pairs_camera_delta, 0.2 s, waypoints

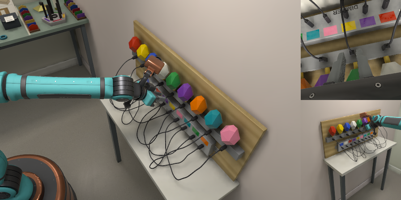R 44 -15 1020, 66 13 74, -54 -61 58, 22. Camera 1761, 0 -69 -72

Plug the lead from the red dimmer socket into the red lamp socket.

position x=+4 y=+0 z=+5
